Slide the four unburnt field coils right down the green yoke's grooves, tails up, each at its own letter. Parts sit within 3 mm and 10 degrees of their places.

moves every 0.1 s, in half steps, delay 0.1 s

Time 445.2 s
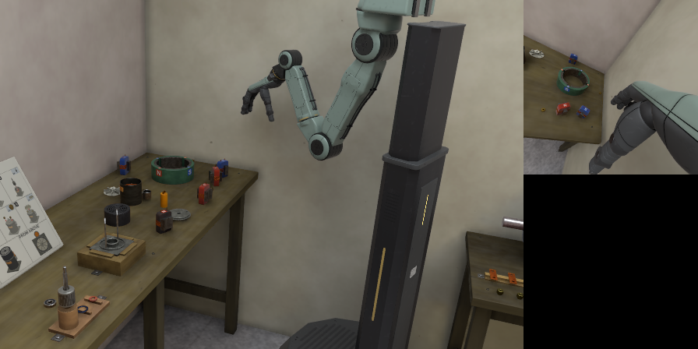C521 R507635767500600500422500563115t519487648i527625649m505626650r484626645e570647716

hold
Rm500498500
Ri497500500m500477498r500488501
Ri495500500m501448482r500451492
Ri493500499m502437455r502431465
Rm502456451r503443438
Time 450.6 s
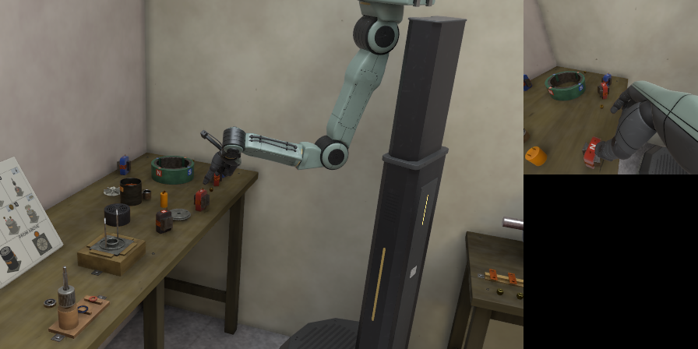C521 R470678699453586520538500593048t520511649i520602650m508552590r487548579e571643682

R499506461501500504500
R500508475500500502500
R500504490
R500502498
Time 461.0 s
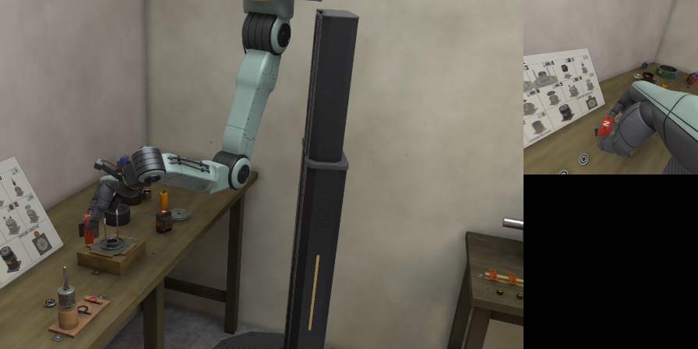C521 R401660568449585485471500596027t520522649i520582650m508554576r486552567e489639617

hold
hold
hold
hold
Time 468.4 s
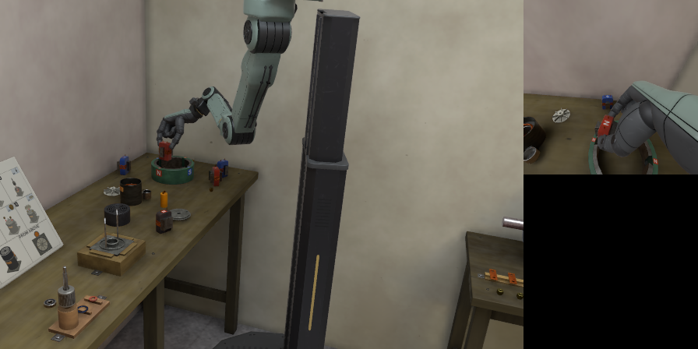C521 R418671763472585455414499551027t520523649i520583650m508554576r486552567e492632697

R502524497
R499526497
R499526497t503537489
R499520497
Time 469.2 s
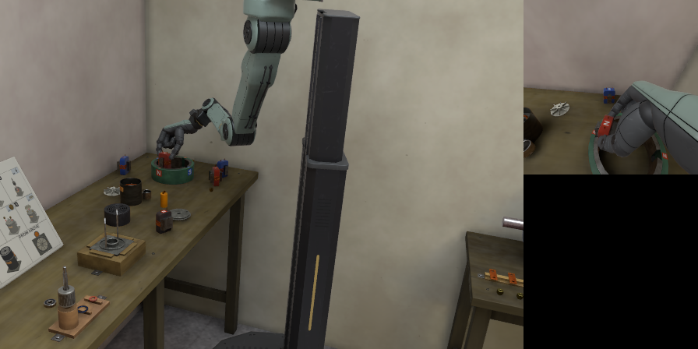C521 R417681762472585455414498550027t520523649i520583650m508554576r486552567e492633696

R502514501
R500518500
R500520500
R500520500
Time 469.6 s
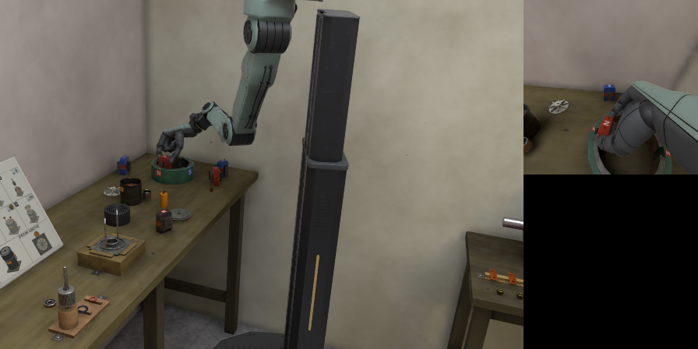C521 R417685762472585455414498550027t520523649i520583650m508554576r486552567e492633696

R502518501
R500514500
R500510500
R500506500
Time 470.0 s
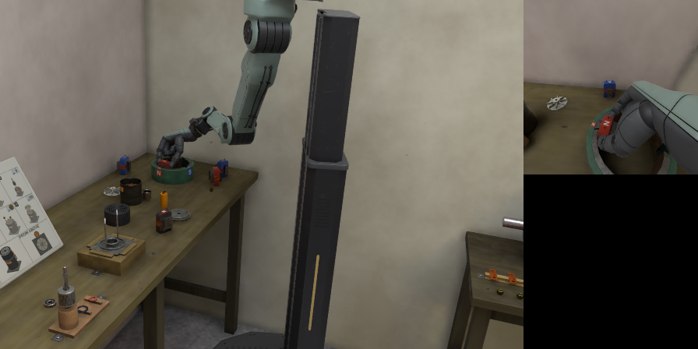C521 R417690762472585455414498550027t520523649i520583650m508554576r486552567e492632696

hold
R500498500
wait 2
R500500500t502520496i503480495
Rt500499500i500499500
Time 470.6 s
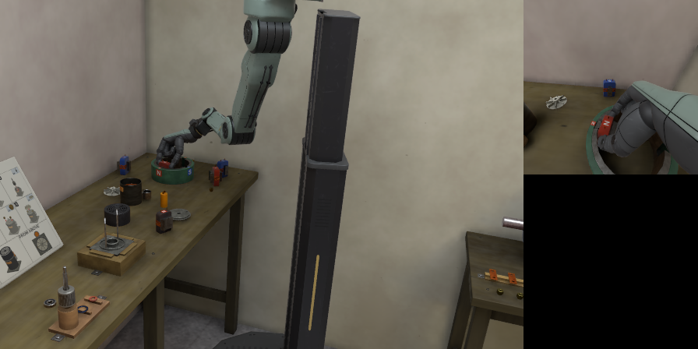C521 R417691762472585455414498550027t520523649i520583650m508554576r486552567e492632697

R501498498i500501500
hold
R501498498t501500500i500501500
R501494498t501499500i500501500
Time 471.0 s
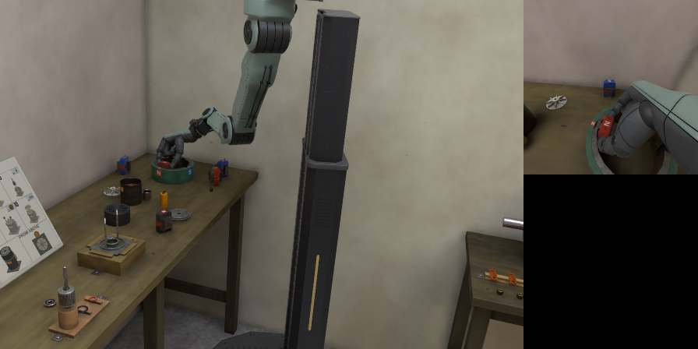C521 R417690762472585455414498550030t519521649i520585651m508554576r486552567e492632697

R501484498t502496500i500506500m500499502r500499502
R498474499t502494500i500510499m500499507r500498506
R500460500504502498500t501493500i500510499m500498509r500499506
R499448502508506495500t500493500i500509500m500499509r500499507
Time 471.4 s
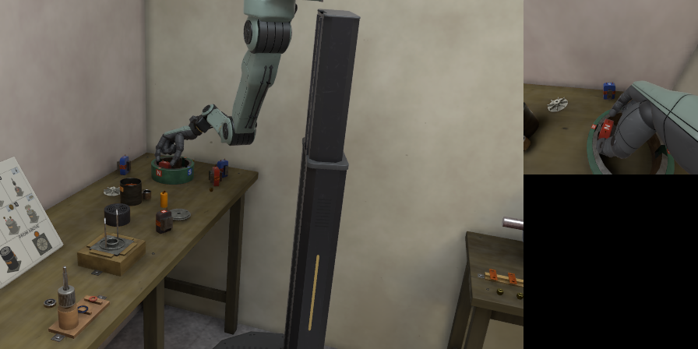C521 R417686762472585455414498551038t520516649i520593650m508553581r487550572e492633696

R501452503516514489500t499494500i499507500m500500506r500499506
R504462505523520481500t499498500m500501504r500498505
R513474506529526476500i500502500
R521482504531528472500
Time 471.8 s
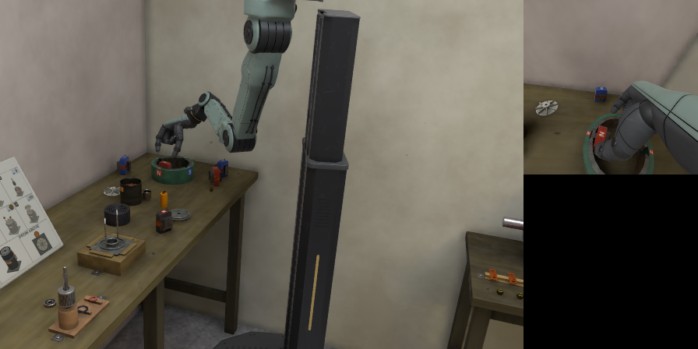C521 R419677764477593471420499561048t519510649i519601650m508552589r487549579e493636689

R532490501532528471500
R540494499531530470500
R548498494527530467500
R553500490525528466500
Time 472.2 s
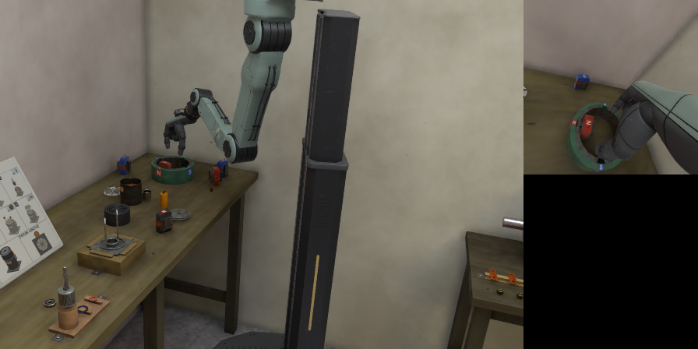C521 R427675765495600497436499577048t519511649i520602650m508553589r487548579e494641676

R562504484523528463500
R568510478521528462500
R573514472520528460500
R577516467517528461500
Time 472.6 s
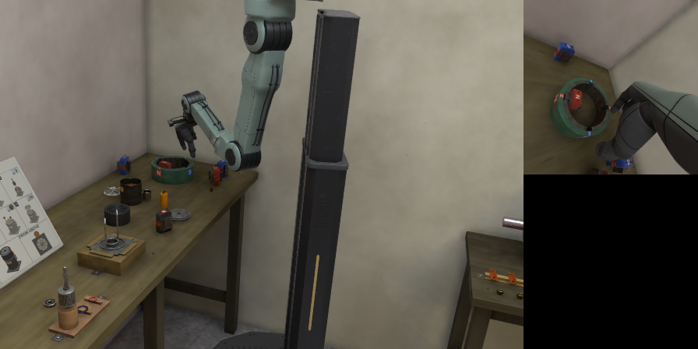C521 R442676762523597513454499589048t519511649i520602650m508553589r487548579e497644666

R569516468512526465500
R557518472509520470500
R540516478505514477500
R524512484502508485500
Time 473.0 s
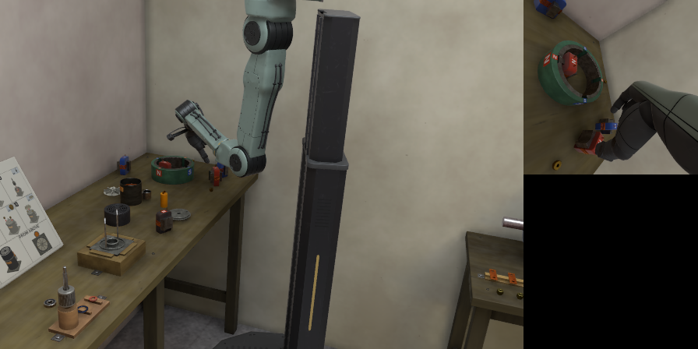C521 R457678755547587515470499596048t519511649i520602650m508553589r487548579e501645658

R511506493500504493500
hold
hold
hold
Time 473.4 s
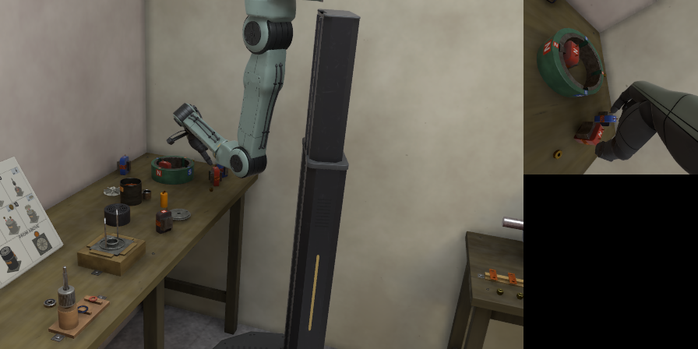C521 R460679754551585514473500596048t519511649i520602650m508553589r487548579e501646657

R509514501
R517528503t500502500i500499500
R523534505500502500500t500506500i500495500
R525534506
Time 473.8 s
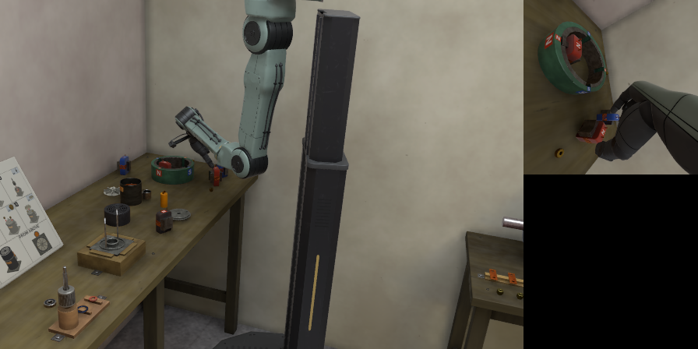C521 R462683754551585514473500596046t519512649i520601650m508553589r487548579e502646656

R521532504t500505500i500495500
R520528503t500504500i500495500
R515522502t500504500i500495500
R511516502t500504500i500495500
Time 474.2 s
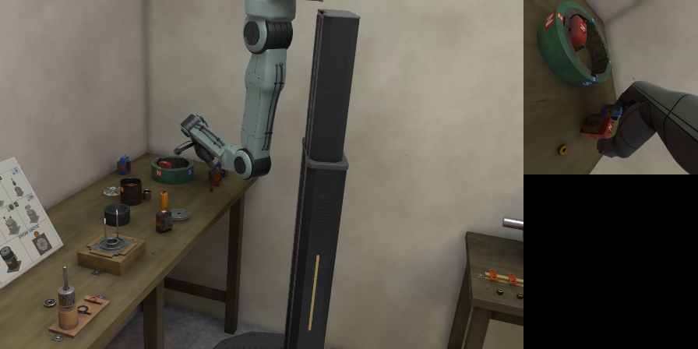C521 R467690755551585513474500597036t519518649i520594650m508553589r487548579e505646654

R506510501t500504500i500495500
Rt500504500i500495500
Rt500504500i500495500
Rt501504500i500499500
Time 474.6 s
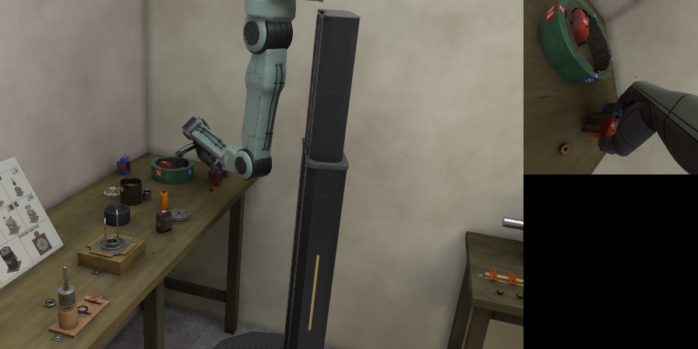C521 R468692756551585514474500597029t519523649i520589650m508553589r487548579e505646653

Rt501504500
Rt501505499i501492499
Rt501518496i503477495m500500497r500500497
Rt502531491i505465490m500500496r500500496
Rt503535489i506463488m500500496
Rt503536488i506463487m500500496r500500497
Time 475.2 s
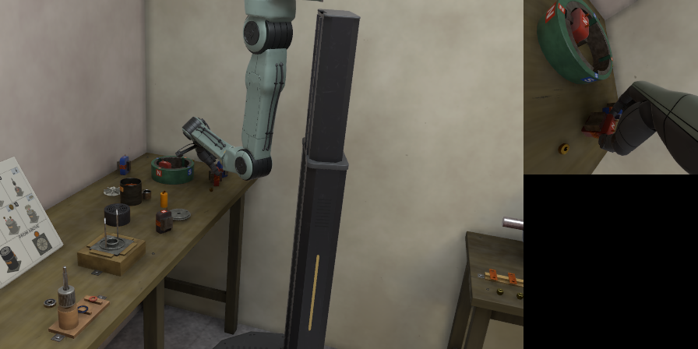C521 R468692756551585514474500597025t519526648i520587650m508553586r487548577e505646653

R498496499t504537488m500500496r500500497
R499484502m500500496r500500497
R499466502m500500496r500501497
R495440504500498500500
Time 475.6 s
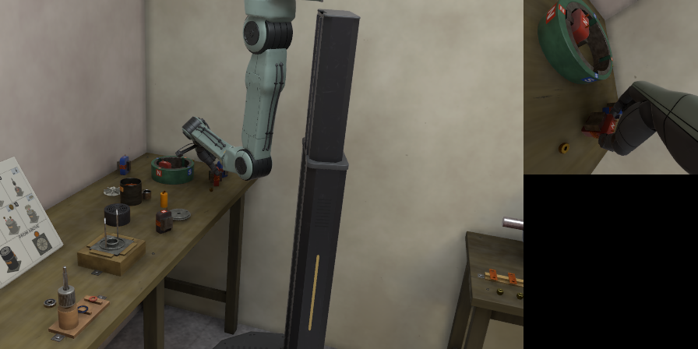C521 R468691755551585514474500597024t520526649i519586650m508553581r487548573e505646653

R490420505500494500500t502536488m500500497r500501497
R477412514500488500500
R465418523500480500500m500501498r500501498
R452434532501472498500
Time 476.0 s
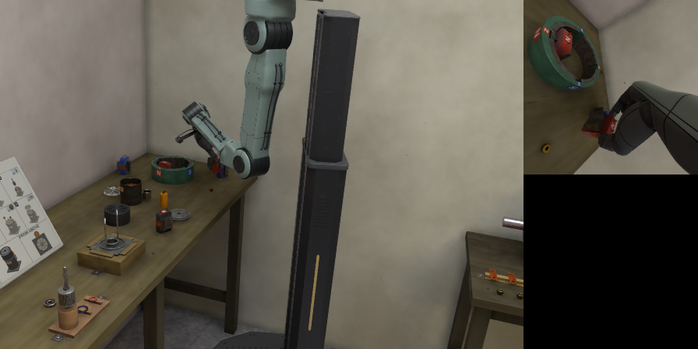C521 R465676757550585516469500595024t520526649i519586650m508553577r487550569e503646656

R445454536501468498500m500501499r500502499
R442470537500466500500
R442484537499464502500
R441492534499464502500
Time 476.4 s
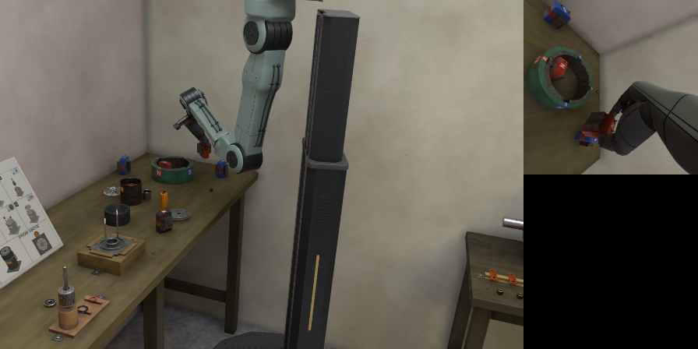C521 R454665765546584528448500585025t520526649i519586650m508554576r487552568e497645663

R441498534502464501500
R442504533502464501500
R444508529501466503500
R451510526501470503500
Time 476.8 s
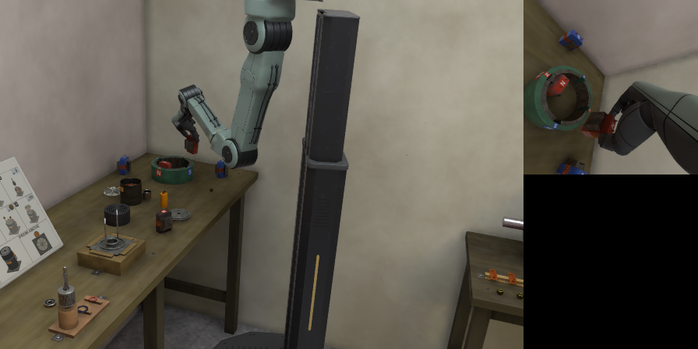C521 R440665774537584539426501568025t520526649i519586650m508554576r487552568e493643670

R460512520499474502500t501536488r500500499
R473510514499482502500
R483508508501490503500
R492504502502494501500
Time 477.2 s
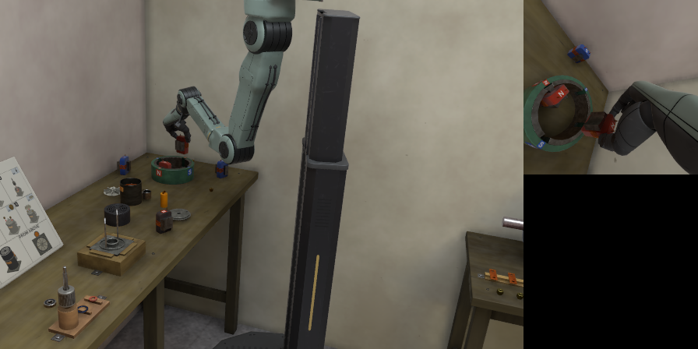C521 R431668779529585545415501553025t520526649i519586650m508554576r487552567e491641674

hold
hold
hold
hold
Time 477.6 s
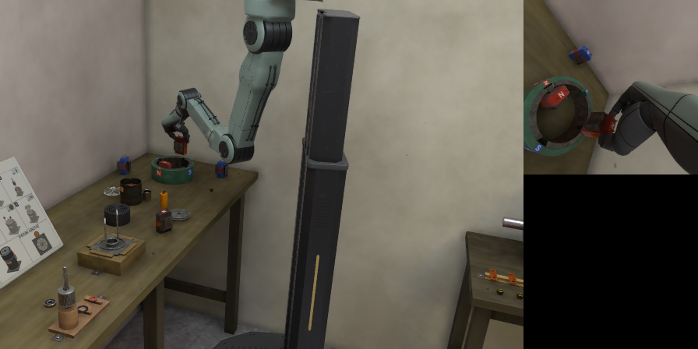C521 R430669780527585546414500550025t520526649i519586650m508554576r487552567e491641674

R498502499499500502500
R498510499497498501500
R498518499498496499500
R500524500498496499500
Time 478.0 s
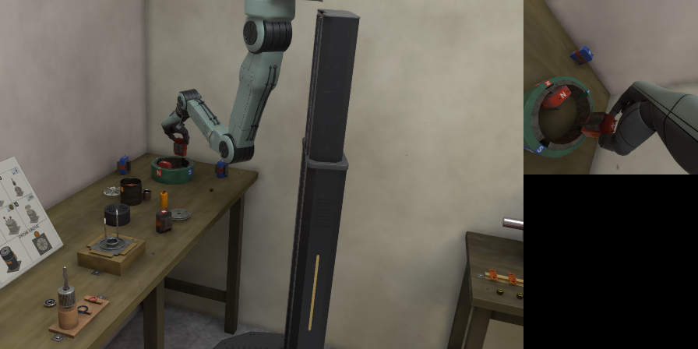C521 R429671780526585545413501549025t520526649i519586650m508554576r487552567e491641675

R500528500
R502528501
R502520501t500536488
R500514500
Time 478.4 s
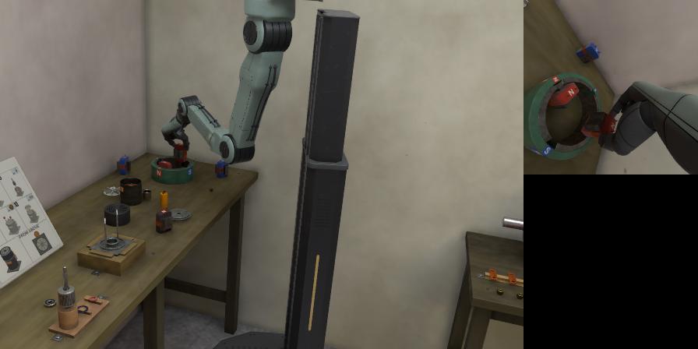C521 R430678780526585545412502548025t520526649i519586650m508554576r487552567e492641674

R500510500
R501510498
R501510498
R501514498
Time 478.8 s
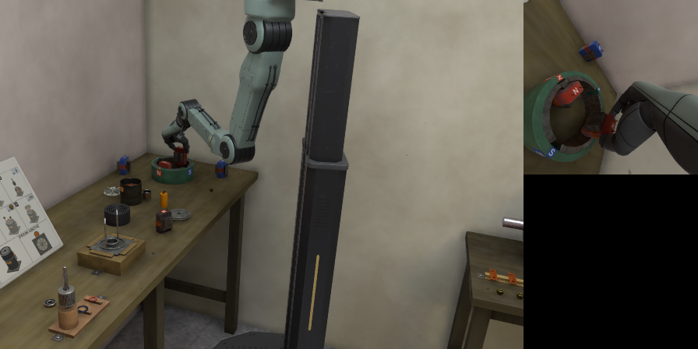C521 R429681780526586545412501548025t519526648i519586650m508554576r487552567e492641674

R501520498
R501522498
R501520498
R501518498
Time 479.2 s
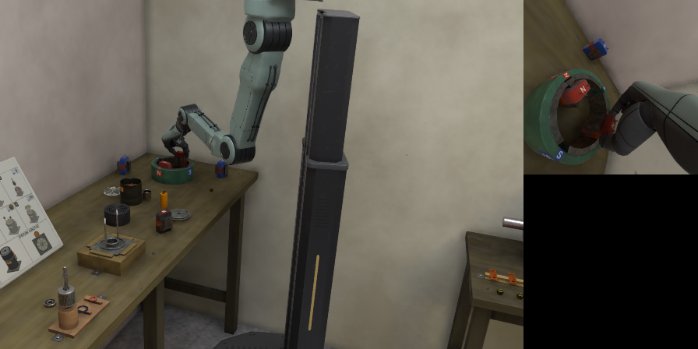C521 R429686780526586545412501548025t519526648i519586650m508554576r487552567e492642674

R501514498
R501512498
R501506498
R501502498
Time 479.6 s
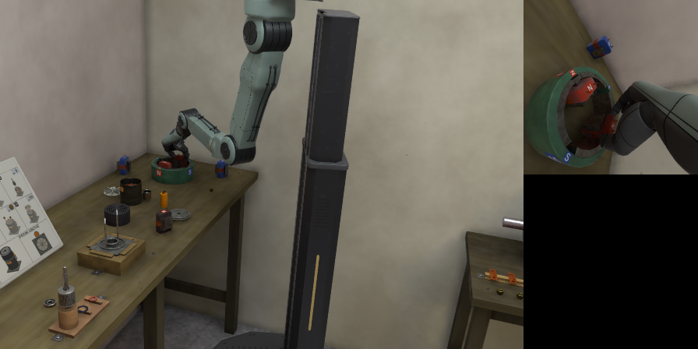C521 R429690780526585545412501548025t519527648i519587650m508554576r487552567e492642673

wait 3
R502502501t501520495i504478495
Rt500502500i500498500
Rt500499500i500501500
R503500499
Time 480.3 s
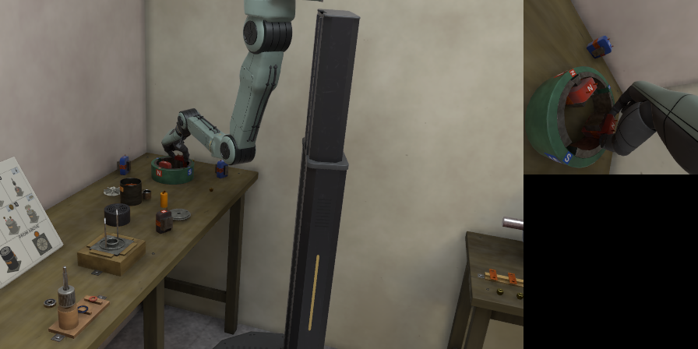C521 R429690780526585545413502549026t519526648i520588650m508554576r487552567e492642673

Rt500499500i500500499
R502496501t499498500
R500486500t499494500i500503500m500500501r500500501
R500474500t500489500i501507500m500499506r500498506
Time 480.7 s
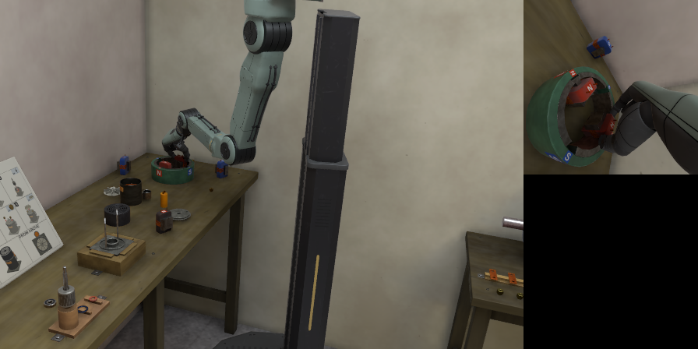C521 R430689780526585545412502548029t519524648i519590650m508554576r487552567e492642673

R497460498496502502500t501490500i501510500m500498509
R492450497493508503500t501490500i500510500m500498509r500499506
R483454494489516507500i500505500m500500507r500499506
R473466490481524512500t500497500r500499506
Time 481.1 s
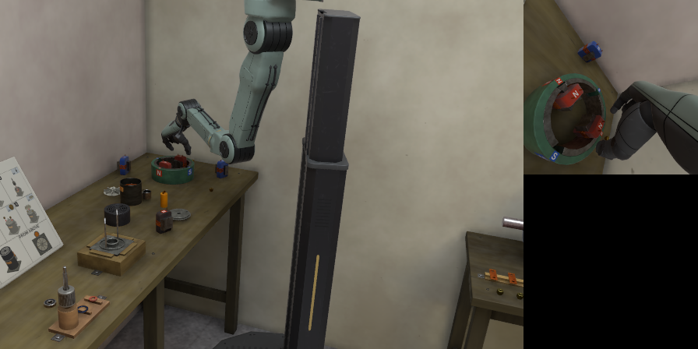C521 R429680780526587541415501552046t519512648i520602650m508552586r487550574e491641675

R465474488477530519500r500499504
R459480486475534522500m500500501
R456486484474536524500
R453490485477536526500
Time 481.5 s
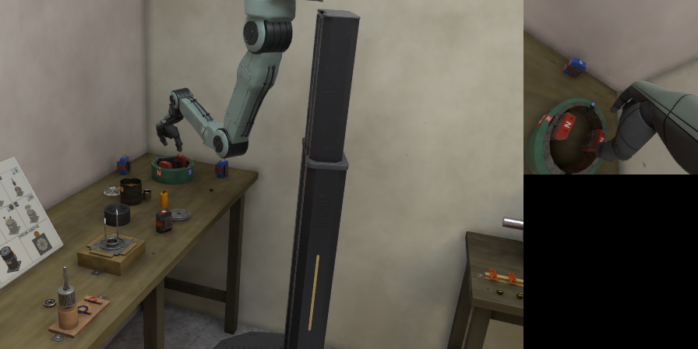C521 R420675776520596519429501571048t519510648i520602650m508552589r487549579e486638680

R454494488479538527500
R454494488479538530500
R451498488483536532500
R450500490484536533500
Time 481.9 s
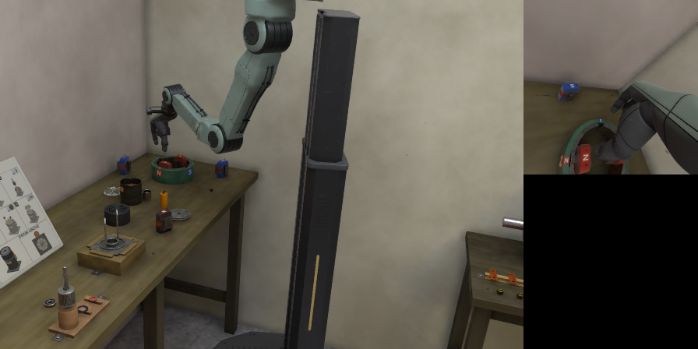C521 R409674772501600499452501588048t519510648i520602650m508552589r487549579e481636683

R451502491487536532500
R452504494491536534500
R452508494492538535500
R454510495495538535500
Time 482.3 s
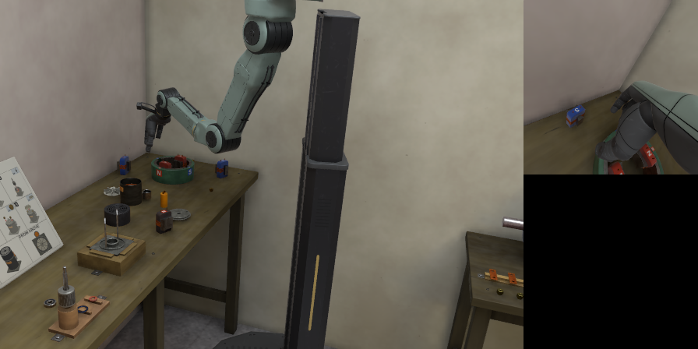C521 R397675770474596494478501598048t519510648i520602650m508552589r487549579e479635683

R457512497498534534500
R461514499500532531500
R468512499500526526500
R475512499502520520500
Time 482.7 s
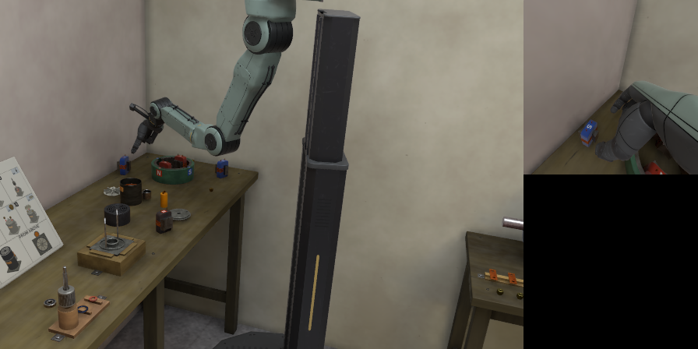C521 R386677770451587501504501600048t519510648i520602650m508552589r487549579e478636679

R484510499503514514500
R491506499502508508500
R497504501501504503500
hold
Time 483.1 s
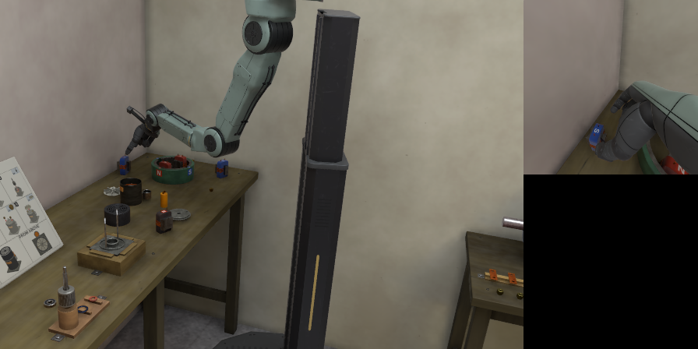C521 R383679770444583507513500599048t519510648i520602650m508552589r487549579e478637677

hold
hold
R493512500
R483526501t500503500i499498500
R476534504t500506500i499495500
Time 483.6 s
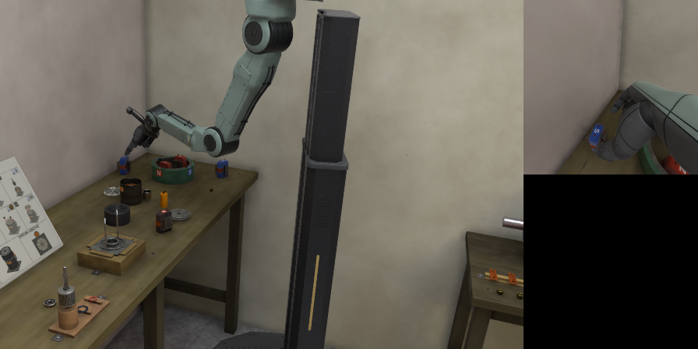C521 R382680770444583507513500599048t519510648i520602650m508552589r487549579e477636678

R474534505t500506500i500495500
R477532502t500505500i500495500
R482526503t500504500i500495500
R487520502t500504500i500495500
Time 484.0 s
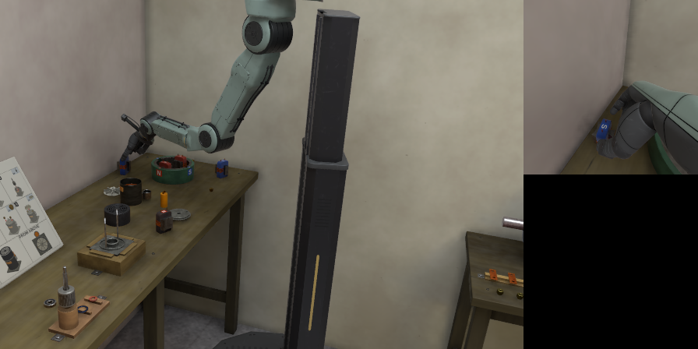C521 R377688771444583507513500599039t519516648i519596650m508552589r487549579e473634680

R490516501t500504500i500495500
R493510500t500503500i500495500
Rt500503500i500495500
Rt500503500i500495500
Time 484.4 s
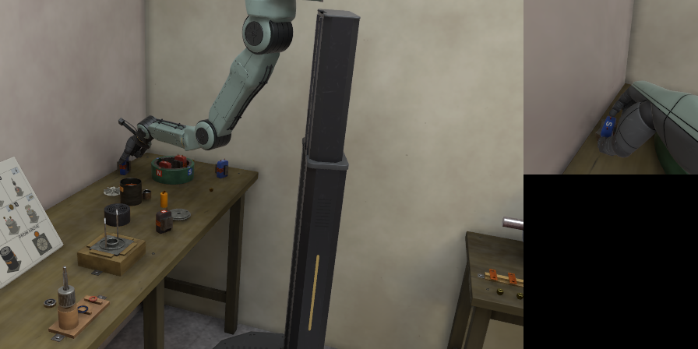C521 R374692772444583507513500599031t519521648i519590650m508552589r487549579e470632682

Rt500504500i500495500
Rt501500500i500499500
Rt501513498i502487497m500500499r500500499
Rt502526494i504474493m500500496r500500496
Rt503536489i506465488
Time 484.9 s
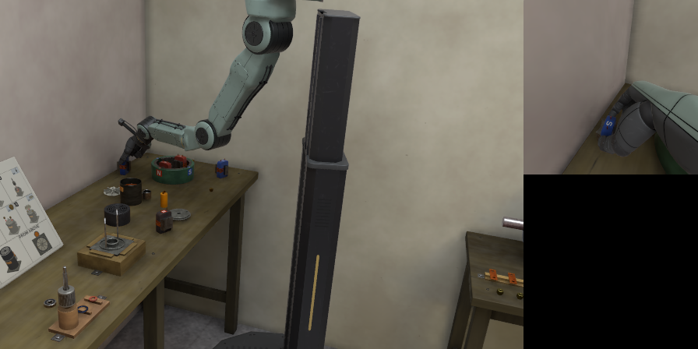C521 R374692772444583507513500599026t519524648i520586650m508552588r487549579e470632682

Rt503535490m500500496r500500496
Rt503536489i506465488m500500496r500500497
Rm500500496r500500497
Rm500500496r500501497
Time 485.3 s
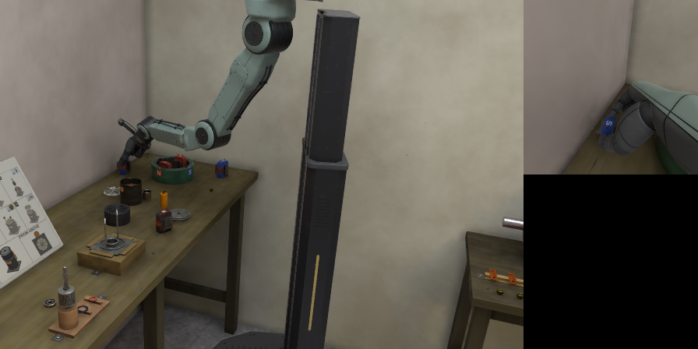C521 R374692772444583507513500599025t519525648i521585650m508553583r487549573e470632682

R502496501
Rm500500496r500501497
hold
Rt505535490m500501497r500501497
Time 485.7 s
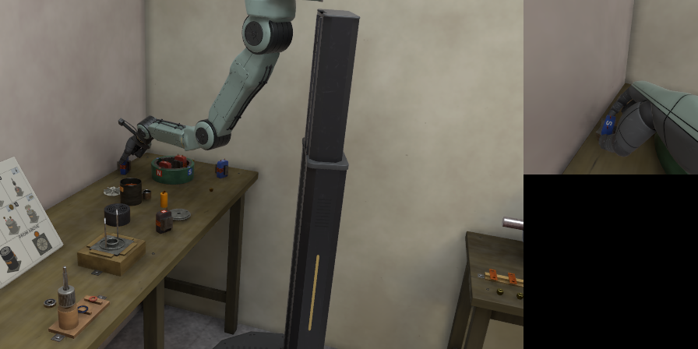C521 R374692772444583507513500599025t519525648i522585650m508553578r487550570e470632682

hold
hold
R501482498
R501464498
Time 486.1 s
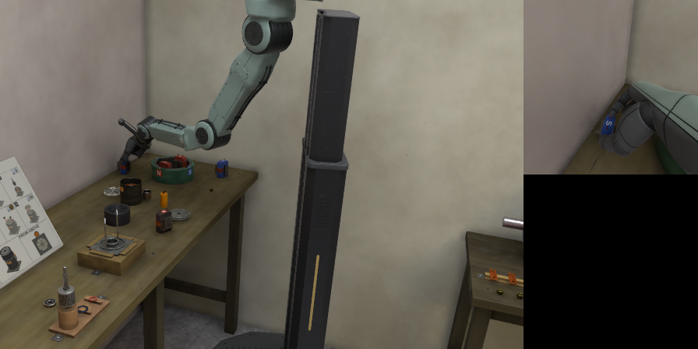C521 R374692772444583507513500599025t519525648i522585650m508554576r487551568e470632682

R506440499501502503500
R515420498499504502500
R534412495500506500500t506536489r500501500
R552416492500510500500
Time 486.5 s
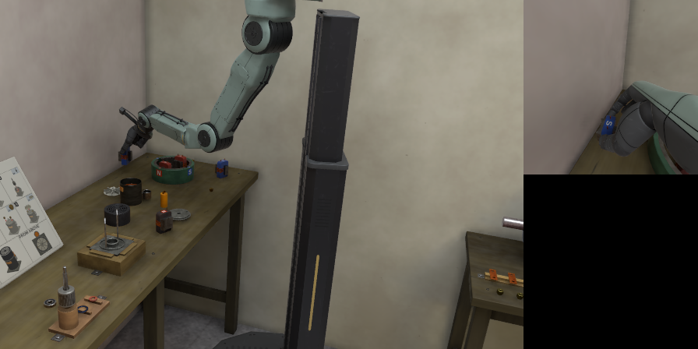C521 R377678771444582508515500599025t518525648i522585650m508554576r487551567e473634680

R573434489500514500500
R587450488500516500500
R597468487500518500500
R598480486500520500500
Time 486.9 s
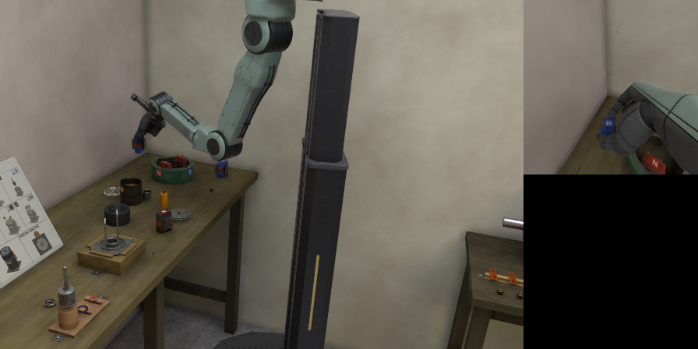C521 R393666769445582515526500597025t519525648i522585650m508554576r487552567e481639674

R601490485500520500500t507536489
R603496486500520500500
R603500486498520499500
R598500486498520499500
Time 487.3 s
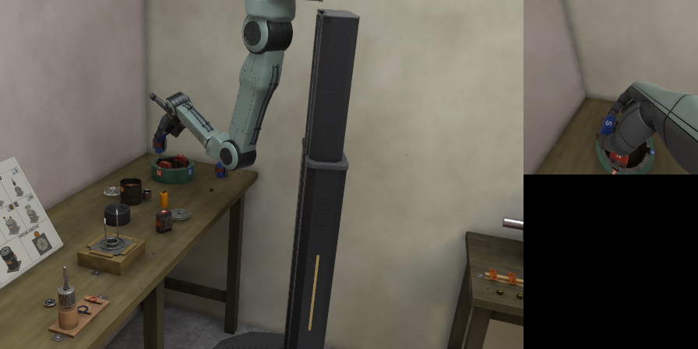C521 R415664766448582522540500592025t520525648i522585650m508554576r487552567e492643666

R585508489501518498500
R569516491501514498500
R546518493500510500500
R526514495500506500500
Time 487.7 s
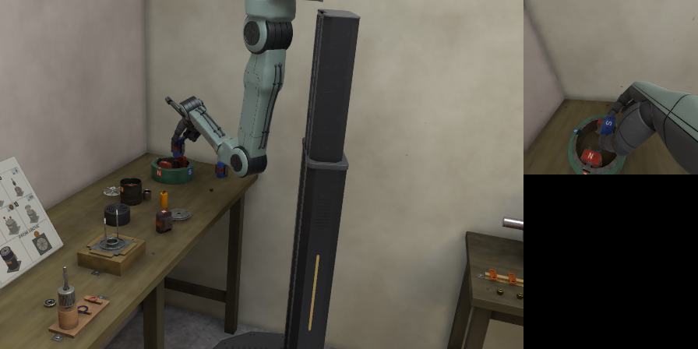C521 R432667764451583528550500586025t520525648i522585650m508554576r487552567e501646658

R511508497
hold
hold
hold
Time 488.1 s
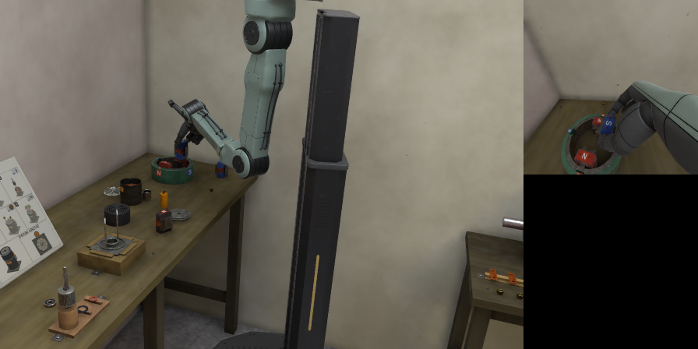C521 R435669764452583529552500585026t520525648i522585650m508554576r487552567e503646656

R503504499499500497500
R503512502
R502520501
R502524501500502500500
